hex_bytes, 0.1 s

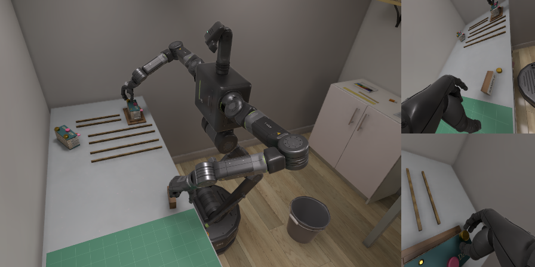R -420 887 1500, 0 100 0, -86 0 51, 30, tips 15 24 124, 24 69 125, 6 69 126, -10 40 66, -21 39 59. L -27 844 684, 0 100 0, 89 0 -46, 52, tips 15 -1 124, 15 -93 125, 6 -44 74, -9 -40 66, -21 -39 60. Base. Camera 1811, 4 61 80, 100 -6 0

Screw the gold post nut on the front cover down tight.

7FD7F680180B7EB610B11800800800800800800800800800800800800800800800800800800800800800741800800800800800800800800800800800800800800800800800800
